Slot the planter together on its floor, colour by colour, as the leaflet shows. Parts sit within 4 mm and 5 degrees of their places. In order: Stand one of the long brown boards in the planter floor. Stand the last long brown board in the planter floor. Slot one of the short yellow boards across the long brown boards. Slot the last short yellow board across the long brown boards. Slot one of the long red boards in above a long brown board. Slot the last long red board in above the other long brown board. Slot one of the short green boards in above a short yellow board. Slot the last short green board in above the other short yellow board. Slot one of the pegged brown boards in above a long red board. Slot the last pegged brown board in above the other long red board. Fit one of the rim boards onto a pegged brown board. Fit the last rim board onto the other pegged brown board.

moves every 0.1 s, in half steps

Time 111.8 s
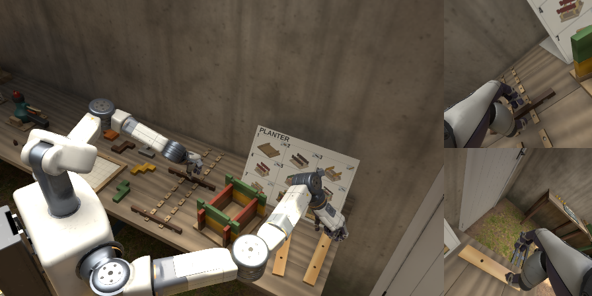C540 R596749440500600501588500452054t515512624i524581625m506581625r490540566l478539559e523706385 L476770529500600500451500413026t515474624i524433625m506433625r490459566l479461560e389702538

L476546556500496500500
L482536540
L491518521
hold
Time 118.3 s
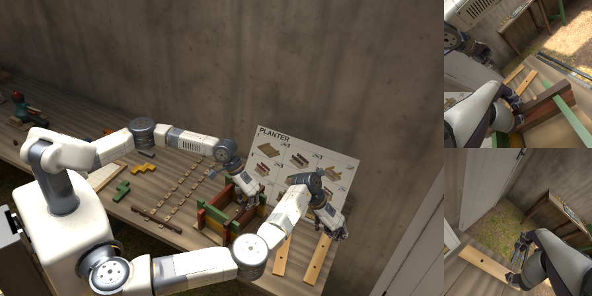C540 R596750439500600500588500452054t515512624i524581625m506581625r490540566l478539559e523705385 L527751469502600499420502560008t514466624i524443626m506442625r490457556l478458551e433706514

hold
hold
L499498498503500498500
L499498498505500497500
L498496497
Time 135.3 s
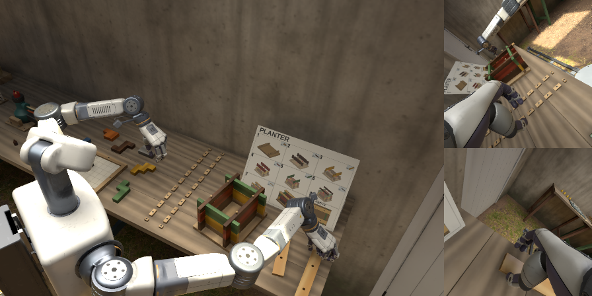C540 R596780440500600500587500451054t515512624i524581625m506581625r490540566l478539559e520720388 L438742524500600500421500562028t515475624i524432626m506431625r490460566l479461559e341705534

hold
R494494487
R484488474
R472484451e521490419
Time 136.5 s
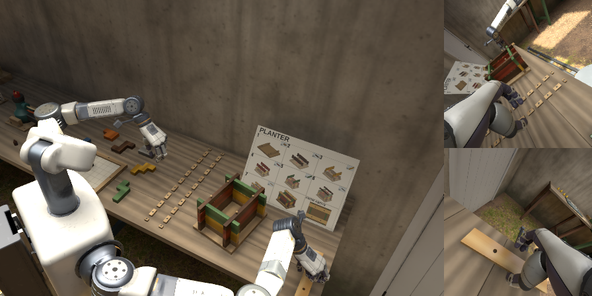C540 R582780419501600500588499453054t515512624i524581625m506581625r490540566l478539559e523719356 L439743524500600500421500562028t515475624i524432626m506431625r490460566l479461559e342705534

hold
hold
R500510500
R500520500t500506500i500495500m500496500
R499526498
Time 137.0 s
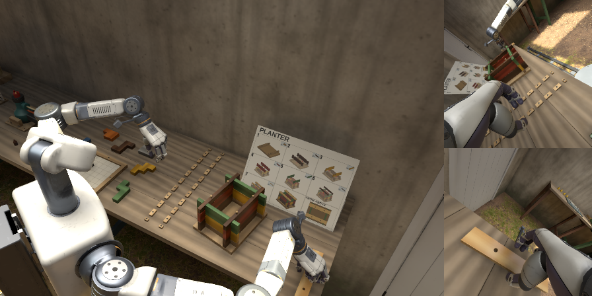C540 R582781419500600500588500453052t515513624i524580625m506580625r490540566l478539559e523720357 L438742524500600500421500562028t515475624i524432626m506431625r490460566l479461559e342705534

R500524500i500495500m500496500
R500516500t500504500i500495500m500496500
R500508500t500503500i500495500m500496500
Rt500503500i500495500m500496500
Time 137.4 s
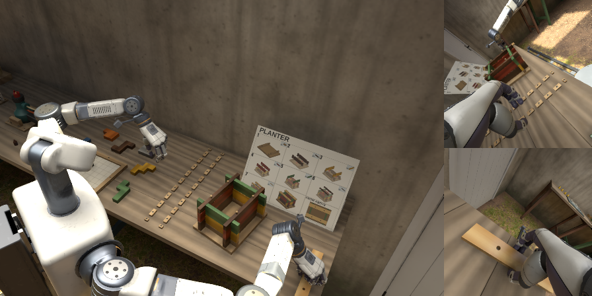C540 R582785419500600500588500453040t515519624i524573626m506575625r490540566l478539559e523721357 L439742524500600500421500562028t515475624i524432626m506431625r490460566l479461559e342705534

Rt500503500i500498500m500496500
Rt500499500i500500499m500496500
Ri500501500m500499500
Rt501509498i499494499m500497499r500500499l500500499
R500492500t502521496i499489499m500493498r500500497l501500497
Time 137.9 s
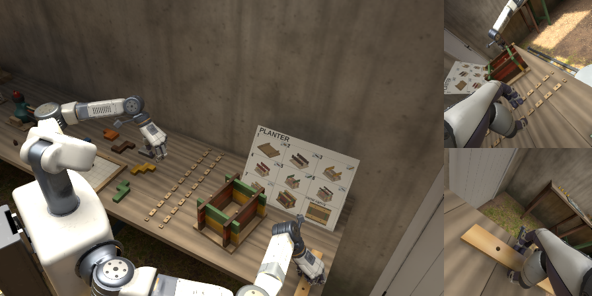C540 R582785419500600500588500453038t515519624i524572625m506572625r490540566l478539559e523721357 L439742524500600500421500562028t515475624i524432626m506431625r490460566l479461559e342705534

R500476500t502527493i499486497m500489497
R495452506r500500497
R481430518500502500500t502526493i498485496m500487496r500500497l501500498
R464418533500504500500l500500498e507468517
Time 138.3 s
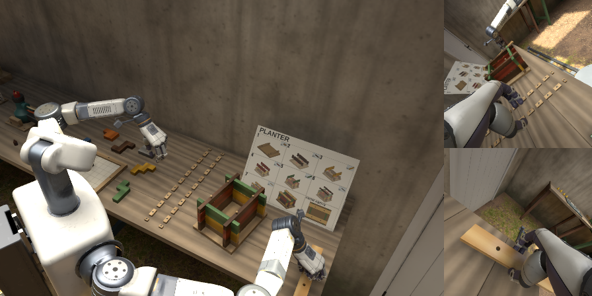C540 R581777420500600500588500452034t514522624i524571626m506571625r490540562l479539556e524718357 L439742524500600500421500562028t515475624i524432626m506431625r490460566l479461559e342705534

R449416549498506501500r500500497l500500498e506466530
R440420557498506501500t503526493m499488496r500500497l500500498e505470538
R435424561501508502500e505470548
R434426559500508500500r500501498l500501498e503470552
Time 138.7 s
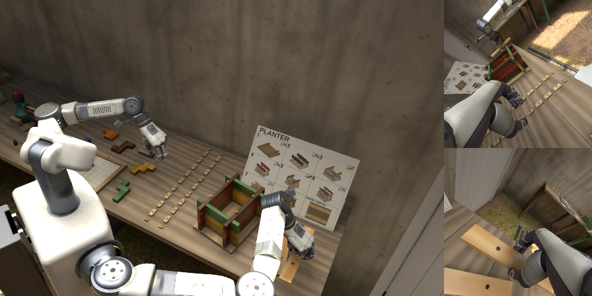C540 R572763429500600500586500449034t514521624i523571625m506571625r490540559l479539554e525712363 L439743524500600500421500562028t515475624i524432626m506431625r490460566l479461559e342705534

R432426560500508500500e501464556
R432430563498506501500e500446562
R430438567500508503500r499501499l500501499e493426566 Le501498502
R425450571500508500500e487420568
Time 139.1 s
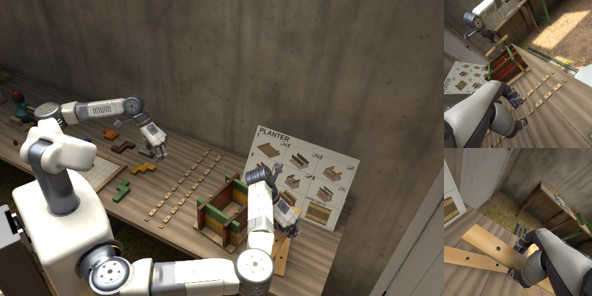C540 R557748443500600500583500444034t514521624i523571625m506571625r490541558l478541552e525702375 L439742524500600500421500562028t515475624i524432626m506431625r490460566l479461559e342705534

R420460574500508500500e479420574
R417472576500506500500r500501499l500501499e472428581
R417480576500508503500e463430586
R417488574500508503500e455436586
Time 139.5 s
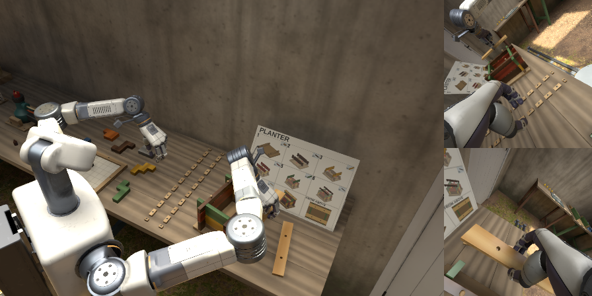C540 R541742457500600500580500440034t514521624i523571625m506571625r490542556l478542551e520688390 L439742524500600500421500562028t515475624i524432626m506431625r490460566l479461559e342705534

R422490573500506500500e449440583
R436500558500504500500e456458569
R458516537500504500500e471484545
R480520517
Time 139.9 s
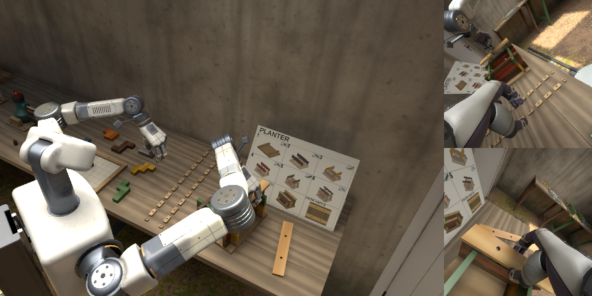C540 R528742469500600499578499437034t514521624i523571625m506571625r490542556l478542551e511679404 L438742524500600500421500562028t515475624i524432626m506431625r490460566l479461559e342705534

R496514505
hold
R500500500
hold
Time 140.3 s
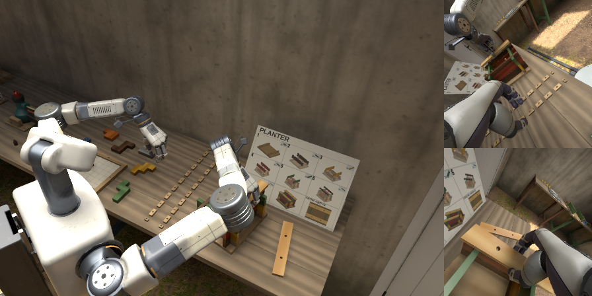C540 R528744470500600500577500437034t514521624i523571625m506571625r490542556l478542551e511680405 L439742524500600500421500562028t515475624i524432626m506431625r490460566l479461559e342705534

hold
R502504499
R503510498
R502514499
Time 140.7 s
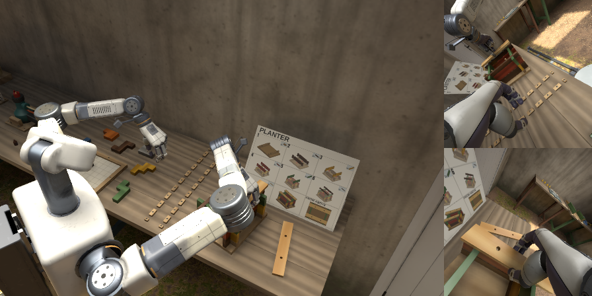C540 R528744470500600499577500437034t514521624i523571625m506571625r490542556l478542551e511681405 L439743524500600500421500562028t515475624i524432626m506431625r490460566l479461559e342705534

R500514500
hold
hold
hold
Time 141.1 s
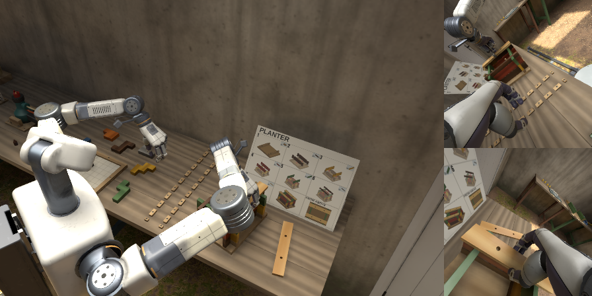C540 R528746470500600499577500437034t514521624i523571625m506571625r490542556l478542551e511682405 L439742524500600500421500562028t515475624i524432626m506431625r490460566l479461559e342705534

R500510500
R500520500
R500524500
R500520500
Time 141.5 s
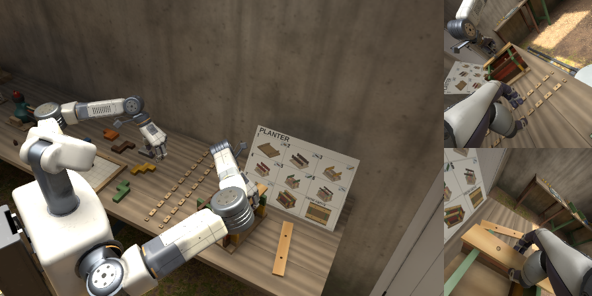C540 R528748470500600500577499437034t514521624i523570625m506571625r490542556l478542551e512683405 L438742524500600500421500562028t515475624i524432626m506431625r490460566l479461559e342705534

hold
hold
R501514502
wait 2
R500508500t501513498i500493499m500494499
R500502500t501500500i500499500m500499500
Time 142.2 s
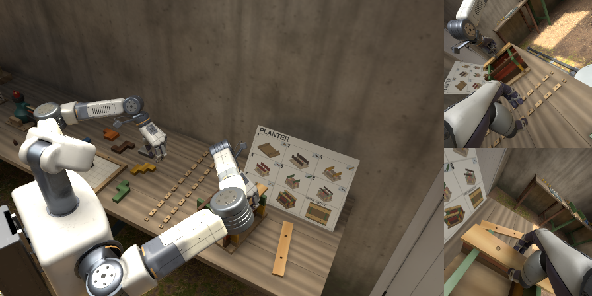C540 R528748470501600500577499437035t514521624i524571625m506571625r490542556l478542551e512683405 L438742524500600500421500562028t515475624i524432626m506431625r490460566l479461559e342705534

R500500503500500500500t500498500i500502500m500502500
R500496503t500496500i499504500m500504500
R498482501t500492500i500510500m500510500r500499502l500499501
R503468498i500510500m500510500r500497503l501498505
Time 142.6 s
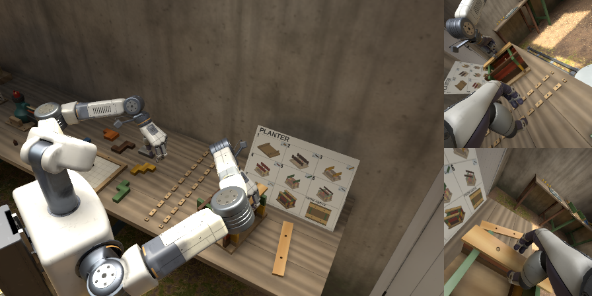C540 R528746470501600500577499437048t514515624i523578626m506578625r490541557l478541552e512683405 L439743524500600500421500562028t515475624i524432626m506431625r490460566l479461559e342705534

R524462485500494500500t500495500i501506500m500506500r500499506l500499503
R552466473500488500500t501499500m500501500l501498506
R579484459501482502500r500499503e524484441
R593506451501476502500r500500502e528494433
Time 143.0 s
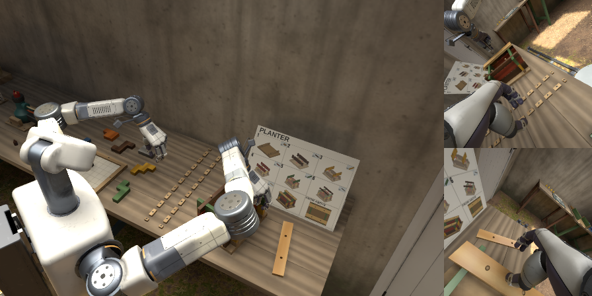C540 R539742464500600500583500444055t515512624i524582626m506581625r490540563l479539558e514679398 L438742524500600500421500562028t515475624i524432626m506431625r490460566l479461559e342705534

R592530449500474500500r500500502l500500502
R587548453500474500500r500500502 L500500500
R577568460500476500500r500500502
R568582464500476500500r500500502
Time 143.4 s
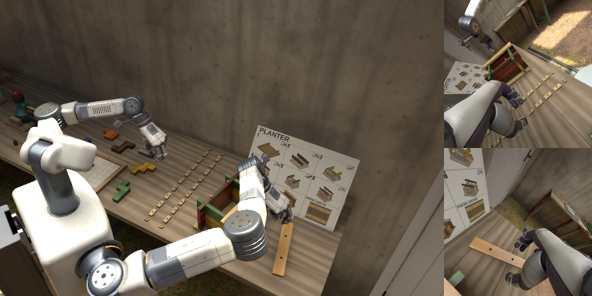C540 R555752455499600500591501459054t515512624i524582626m506581625r490540565l478539559e520683386 L438742524500600500421500562028t515475624i524432626m506431625r490460566l479461559e342705534

R557592469500476500500e517538466
R547596474500478500500
R536596482502486499500
R523592488502494499500
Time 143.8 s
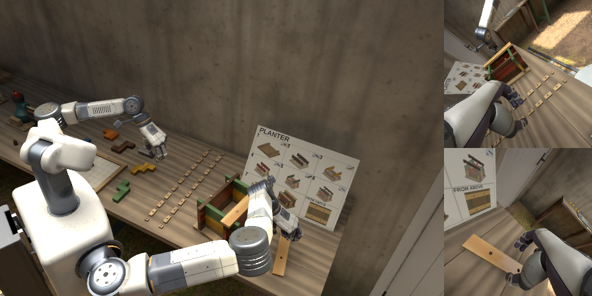C540 R564770450499600500596501471054t515512624i524582626m506581625r490540566l478539559e523692381 L438742524500600500421500562028t515475624i524432626m506431625r490460566l479461559e342705534

R511574495
R505552497
R502528499
hold
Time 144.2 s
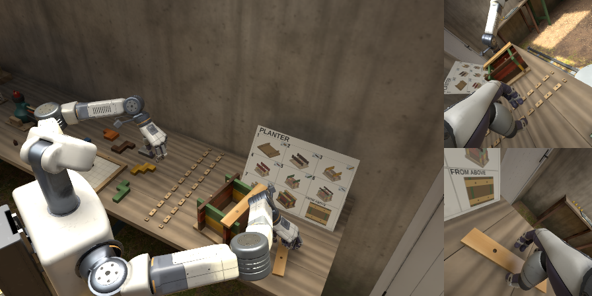C540 R565780450499600500596501471054t515512624i524582626m506581625r490540566l478539559e523699382 L439742524500600500421500562028t515475624i524432626m506431625r490460566l479461559e342705534

hold
hold
R500510500
R500518500499500498500t500505500i500495500m500495500e499506508
R497526500e498508511
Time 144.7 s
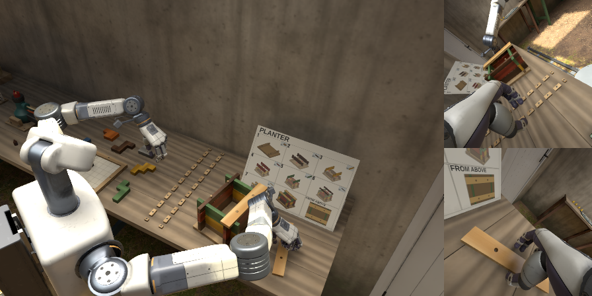C540 R565782450500600500596500471050t515514624i524579626m506579625r490540566l478539559e523700382 L438742524500600500421500562028t515475624i524432626m506431625r490460566l479461559e342705534

R498522501t500505500i500495500m500495500
R500516500t500504500i500495500m500495500
R500508500t500504500i500494500m500495500
Rt500504500i500494500m500495500
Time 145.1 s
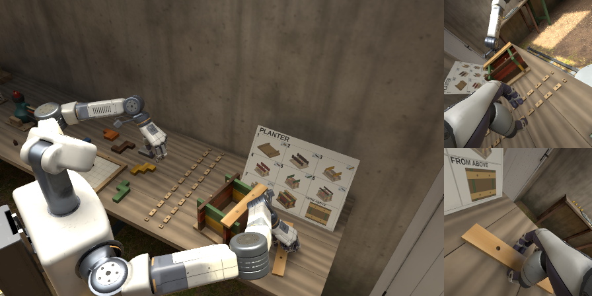C540 R565785450500600500596500471039t515519625i524573626m506573625r490540566l478539559e523701383 L439742524500600500421500562028t515475624i524432626m506431625r490460566l479461559e342705534

Rt500504500i500494500m500495500
R500500500t500504499i499497499m500499499
Rt501514497i499494498m500495498r500501498l501500498
Rt502524494i499490497m500491497r500500497
R500490500t502526493i499488497m500489496l501500497
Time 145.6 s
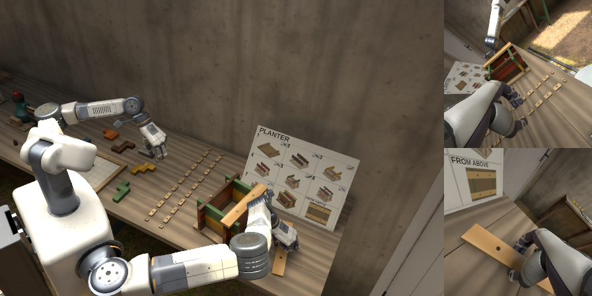C540 R564785450500600500596500471035t515521624i524571625m506571625r490540564l479539558e523701383 L439742524500600500421500562028t515475624i524432626m506431625r490460566l479461559e342705534

R500472500i498486497m500488496r500500497
R497442502t502525493i498486497r500500497l501500498
R495414503r500500497l501500498e499452488
R487394509r500500497l500500498e496442491
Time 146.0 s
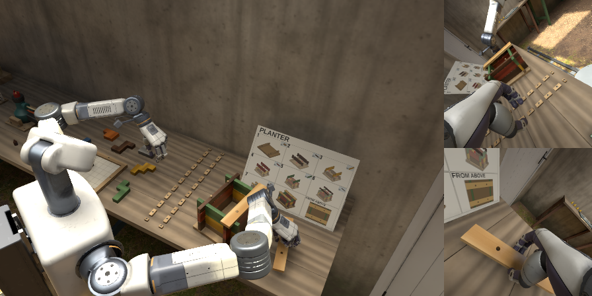C540 R564778450500600500596500471034t515521624i524571625m507571625r490540562l479539556e523696382 L439742524500600500421500562028t515475624i524432626m506431625r490460566l479461559e342705534

R473386517500502500500e492440496
R457390526498506501500r500501497l500500498e487444509
R444396535498512501500e483448527
R431408544498516501500e477452543
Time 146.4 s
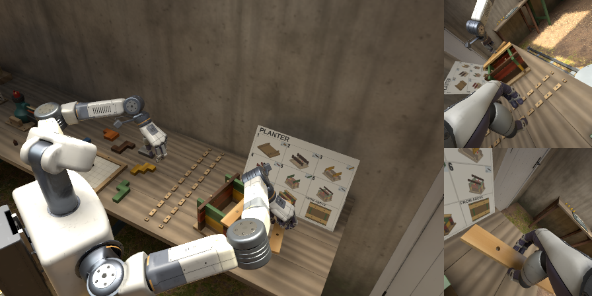C540 R557754454500600500594500467034t515521624i524571625m507571625r490541558l479539553e521685383 L439742524500600500421500562028t515475624i524432626m506431625r490460566l479461559e342705534

R421420551500518500500r499501498l500501499e474460553
R413432554500518500500e470466561
R409444558501518502500e466472566
R404456561501518502500r500502499l500501499
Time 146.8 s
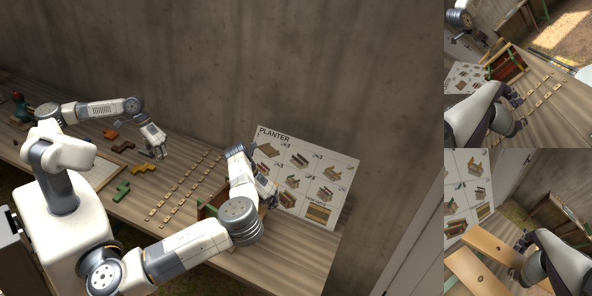C540 R541740465500600500590500456034t515521624i524571625m507571625r490541557l478540552e515678394 L439743524500600500421500562028t515475624i524432626m506431625r490460566l479461559e342705534

R400472564501518502500
R394488565498518501500
R396504564498518501500e448506586
R398514563500516500500e443506585
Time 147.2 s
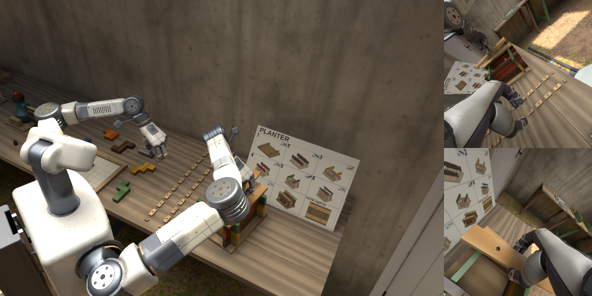C540 R521736478500600500584500445034t515521624i524571625m507571625r490543556l478541551e507677410 L439742524500600500421500562028t515475624i524432626m506431625r490460566l479461559e342705534

R404520561500516500500e444520579
R420526550501514502500e461542562
R449532532e481552543
R478528513501504502500e497542520
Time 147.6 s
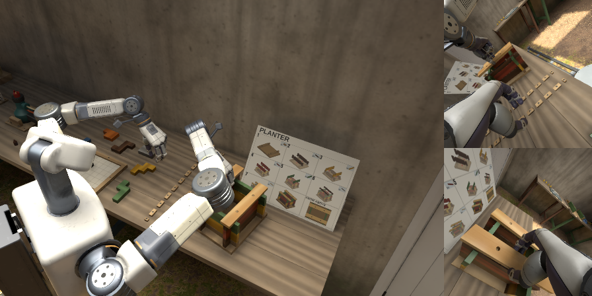C540 R505741488499600500578501438034t515521624i524571625m507571625r490543556l478541551e499684423 L438743524500600500421500562028t515475624i524432626m506431625r490460566l479461559e342705534

R493516505e500524510
hold
hold
hold
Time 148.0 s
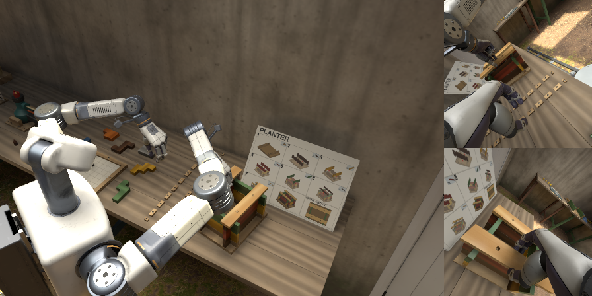C540 R504743488499600501578501437034t515521624i524571625m507571625r490543556l478541551e499687424 L439742524500600500421500562028t515475624i524432626m506431625r490460566l479461559e342705534

R502502499500502497500
R504504499
R503506498
R502508499
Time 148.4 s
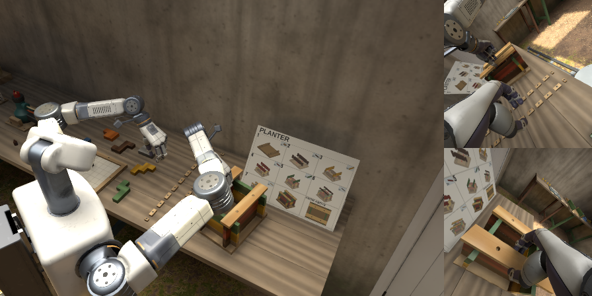C540 R505744488500600501577500437034t515521624i524571625m507571625r490543556l478541551e499687424 L439742524500600500421500562028t515475624i524432626m506431625r490460566l479461559e342705534

R502512499
R500514500
Rt503525493m499488496l500501500
hold
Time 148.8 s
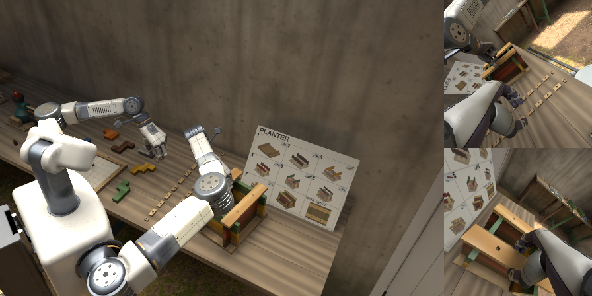C540 R505746488500600501577500437034t515521624i524571625m507571625r490543556l478541551e499688424 L439742524500600500421500562028t515475624i524432626m506431625r490460566l479461559e342705534

R500500500
hold
hold
R500510500
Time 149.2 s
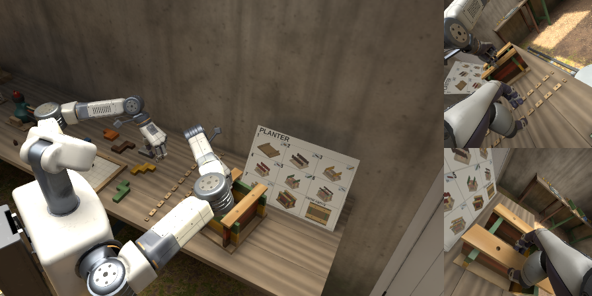C540 R505746488500600501577500437034t515521624i524571625m506571625r490543556l478542551e499688424 L438742524500600500421500562028t515475624i524432626m506431625r490460566l479461559e342705534

R500518500e502518503
R500522500e506528501
R500518500e506526501
R500512500
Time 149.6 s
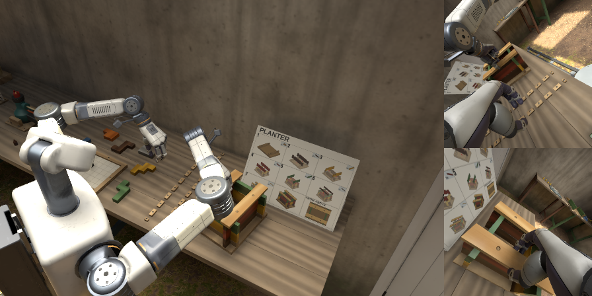C540 R505749488501600501577500437034t515521624i524570625m506571624r490543556l478542551e500692424 L438742524500600500421500562028t515475624i524432626m506431625r490460566l479461559e342705534

hold
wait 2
R500506500t502520496i499490498m499492498
R498502501500500500500t501507499i500497499m500497499
R498500501t500499500i500501500m500501500
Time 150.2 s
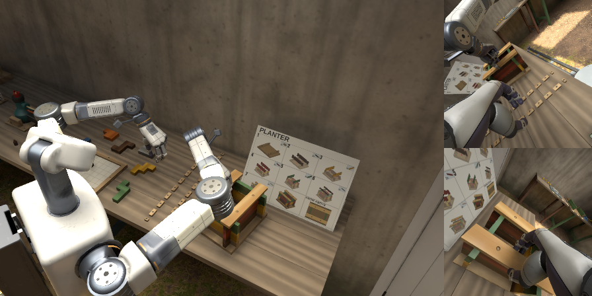C540 R505748488501600501577500437036t516520624i524571625m506571625r490543556l478542551e500692424 L438743524500600500421500562028t515475624i524432626m506431625r490460566l479461559e342705534

R498496501t500497500i500503500m500503500
R498480501t500495500i500505500m500505500
R502462499t500491500i500511500m500510500r500498504l501498502
R519438489t500494500i500508500m500507501r500499504l500499503e506462484
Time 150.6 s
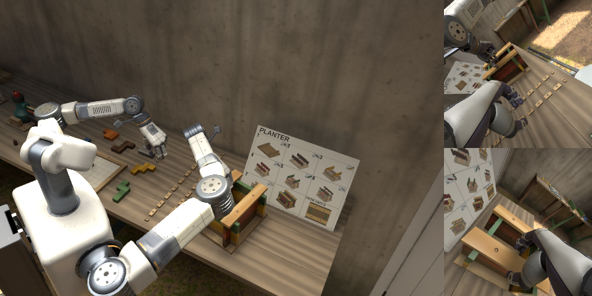C540 R505744488501600501577500437051t515513624i524579625m506579625r490542558l478541552e500690424 L438742524500600500421500562028t515475624i524432626m506431625r490460566l479461559e342705534

R544426476r500498507l501498505e511438470
R563418468r500500504l500499503e510416459
R566424465r500500504l501498503e501410457
R554438472r500500502l501499503e497428465
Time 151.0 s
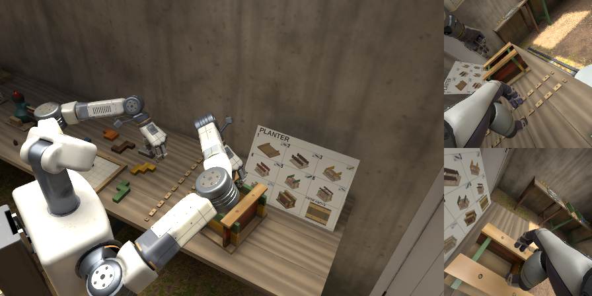C540 R516729482501600501577500437055t515512624i524582625m506581626r490541563l478539557e501676417 L439742524500600500421500562028t515475624i524432626m506431625r490460566l479461559e342705534

R538456481r500500502e497456475
R520478490
R508494497r500499501l500500501
Rr500499501
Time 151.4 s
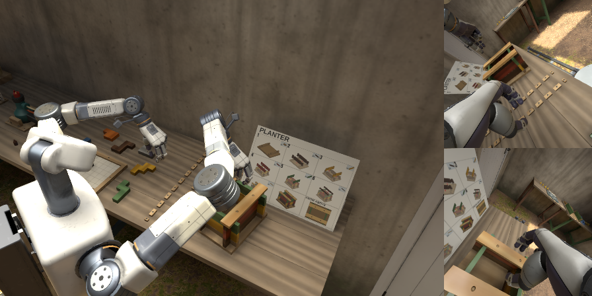C540 R520725480501600501577500437055t515512624i524582625m506581626r490541565l479539559e501670413 L439742524500600500421500562028t515475624i524432626m506431625r490460566l479461559e342705534

hold
hold
hold
R500500500
